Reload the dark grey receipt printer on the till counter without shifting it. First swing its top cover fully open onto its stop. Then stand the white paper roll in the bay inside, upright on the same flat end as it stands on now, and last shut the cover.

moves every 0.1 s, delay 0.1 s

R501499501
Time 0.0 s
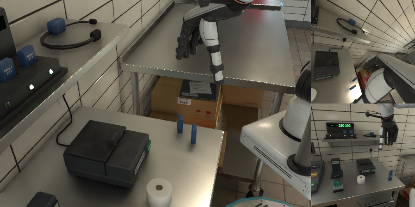C534 R529588429500600500453500588136t521485675i530648677m506649678r482650673l460647646e633536463

Ri499500500m500498500
Ri497500500m500473498r500485502l500497502
Ri494500500m501437479r501441491l502469509
Ri493500499m502423446r502416458l509424494
Rm503445439r503430424l510414454
Rm502478457r501468434l506446436
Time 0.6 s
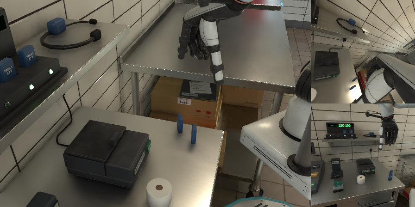C534 R529588429500600500453500588100t521484675i522644678m508567628r484562629l468569638e633536463

Rr501495466l501486452
Rm500499491l500501478
Rm500500494r501501498l501500494
R501502501l501500497
R501508501l501501498e500508500
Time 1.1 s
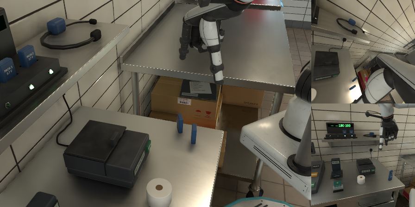C534 R529589429500600500453500588097t521484675i522643678m509562606r486557595l469554587e633536463

R501516501r500500499e500517500
R501522501e500522500
R501526501e500522500
R501524501l500500499e500521500
R501521501e500520500
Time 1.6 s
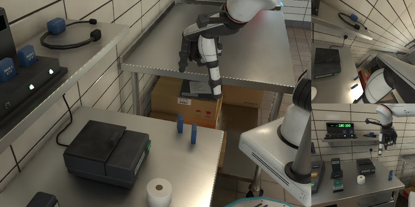C534 R529601429500600500452500588097t521484675i522643678m509562606r486557594l470555585e633547463

R501518501e500520500
R501518501e500520500
R501518501e500520500
R501518501e500520500
R501515501e499521499
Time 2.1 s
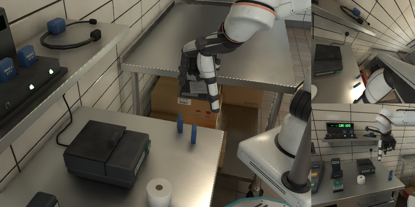C534 R529611429500600500452500588097t521484675i522643678m509562606r486557594l469555585e633558463

R500508501e499515499
hold
hold
hold
hold
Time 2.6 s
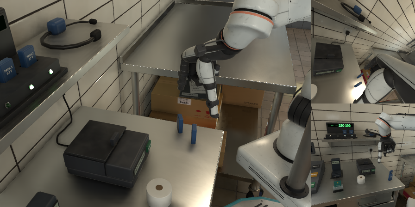C534 R529613429500600500452500588097t521484675i522643678m509562606r486557594l469555585e633561463

R497501501499495497500t500501500i500503499
R492502501498489493500t500503501i500498501
R486504500497482489500t500516504i500486503m500500496r500500497l501501497
R482506499496476488500t500507501i500498500m500499500r500500501l501500500
R481507499496473489500t500507502i500498501m500499499r500500499l501500500
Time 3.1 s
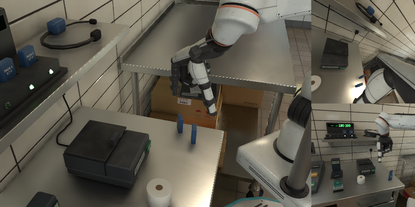C534 R524615429515599499433511573081t522496678i522634680m509562604r486557592l470556583e629562461

R482506499496472490500t500511501i500493501m500500497r500501497l500500498
R483505498495472493500t500500499i500500499m500500501r500500501l500500501
R483506498495471495500t500497498m500500502
R484505498495470497500t500495498i500505498
R484505498496471498500t500501499i500498499
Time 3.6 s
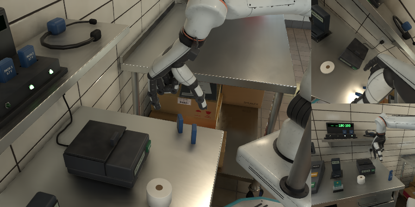C534 R515619428530595505408528527082t521496677i522636678m509562605r486557594l470555585e623562459

R485505498496471501500t500504500
R485506497496471502500t500504500i500496500
R486506498496472504500t500505500i500495500
R486506498497472506500i500495500
R487505498497472507500t499504500i499495500
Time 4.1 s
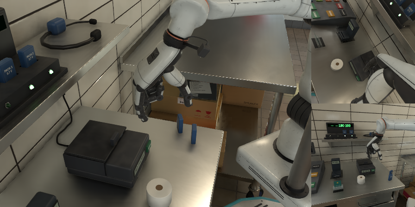C534 R506622427522596516407526474071t522503677i522629678m509562605r486557594l470555585e620563459

R487505498498473508500t499504500i499495500
R487505498498475510500t500504500i500495500
R488505498498476511500t500506500i500495500
R488505499499477512500t500504500i500495500
R488506499500478513500t500506500i500495500
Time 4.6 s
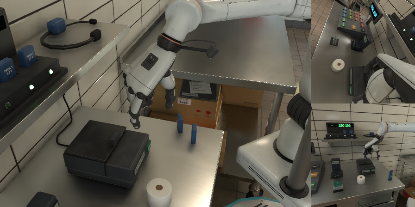C534 R497625425497598520427512433061t521509677i521621678m509562605r486557594l470555585e620562461

R488507499501479513500i500495500
R489507499502480514500t500506500i500495500
R488507499502482515500i500495500
R489507499503483515500t500504500
R488508499504484516500t500504500
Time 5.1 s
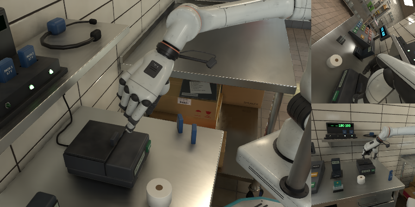C534 R488629424466592518454501411050t521516677i521614678m509562605r486557594l470555585e623562462

R489507499505486516500i500497500l500500499
R491506499504489512500t501509499i501489499m500500497r500500497l501500497
R494504499503492509500t500501500i500498500m500501500r500500499l501500500
R497503501i500504500m500500501r500500501
R500500501500499502500
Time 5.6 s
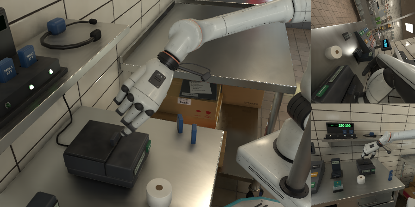C534 R482632424445582517471500404044t521521677i522610678m509562605r486557593l470555584e624562462

Rr500500501
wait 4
R502498501
hold
hold
hold
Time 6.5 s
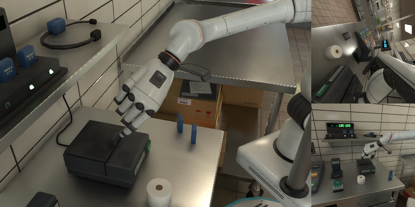C534 R483631424445582516471500404046t521520677i522613678m509562606r486557594l470555585e625562462

R496507503t500502500i500498500
R490514506t500505500i500496500m500500499r500500499l500500499
R484524510t500503500i500498500m500501500l500500499
R481528513t500505500i500495500m500501500l500501500
R482527512t500505500m500500501l500500501
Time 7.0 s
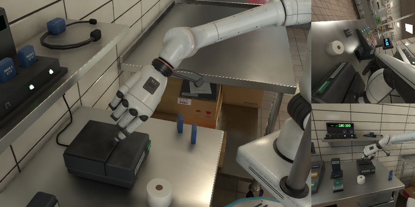C534 R476641427446582516471500404041t521524677i522610678m509562605r486557593l470556584e617563462

R486522508i500495500r500500501
R491515505t500505500i499496500
R495508503t500505500i499496500
R498503501t500505500i500496500
Rt500505500i500495500
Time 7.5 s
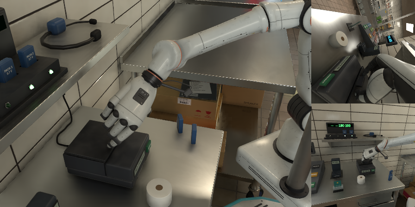C534 R471649430445582516471500404030t521532677i521604678m509562606r486557594l470555585e611565461

Rt500504500i500495500
Rt500504500i500495500
Rt500504500i500495500
R501499501t500505500i500495500
Rt500505500i499500500
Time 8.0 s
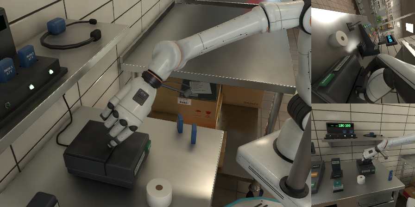C534 R471649430445582516471500404021t521538677i522599678m509562606r486557594l470555585e611565461

Rt500505500i500501500
Rt500500499i500497500
Rt501504499i501491499m500500498r500500499l501500499
R500498500t501508498i501487497m500499495r500500496l501500496
R500493501501500502500t501512497i502485496
R499487502501500503500m500500495r500500496l501501496
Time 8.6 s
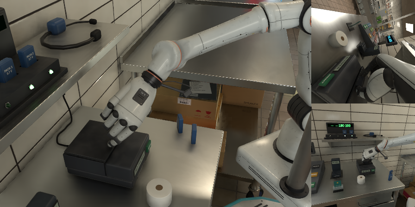C534 R471648430444581517471500404017t522541676i522597678m509561602r486557591l470556582e611564461

R497479503501500505500m500500495r500500496l501501496
R494474504502500507500r500500496
R491472504503500508500i501486497m500500496r500501496l500501497
R489475504502500507500t500508498i500489498r500500498
R490479504502500506500t500503499i500496499m500500501r500500501l500500501
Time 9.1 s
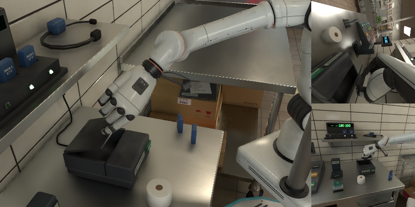C534 R466635431436574519472500404017t522541676i522598678m509561595r487557585l470557577e614564462

R493485504501500505500t501500500i500501500
R497492502t501499500i501501500r500500502
Rt500498500i501502500
Rt499497500i500502500
R502499500t500493500i500504500m500500502r500500501l501499501
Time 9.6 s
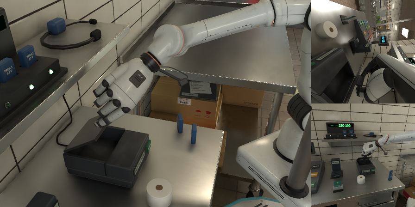C534 R463631432433571520472500404021t522539676i522601678m509561597r487557587l470557579e614564462

R507496499499500501500t499492500m500500505r500500503l500500502
R514493497498501500500t500494500i500501500m500500506l500499503
R521496495496502500500i499499499m500501505r499500503
R523502494494502500500i499498500m500501503r499500503l500500503
R519514496492502499500t500499500l500500503
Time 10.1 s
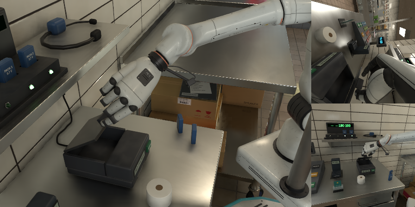C534 R471630430432572517470494405029t521532676i522603678m509562604r486557592l470556582e622562462

R512522499491502499500m500500501r500500502
R496524504491503499500
R482518508491503499500
R474505509489503499500
R473492510486504500500
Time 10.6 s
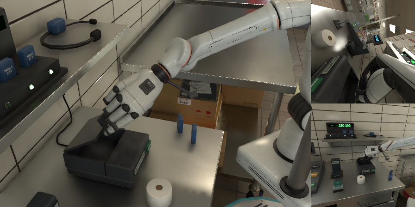C534 R467640431435575507464478409030t521531676i522602678m509562605r486557593l469556585e616563463

R474485509484505500500
R474486509483505500500
R474488509483505500500
R475491509484506500500
R475493509484506500500i500500499
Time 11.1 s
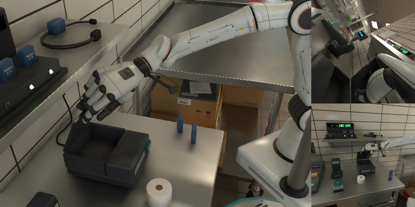C534 R453633435436576490456453424030t521531676i522602678m509562605r486557593l469556585e604567465

R476495507485505500500
R479497507489504501500
R483498505494502501500i499501500
R489498503
R495498502
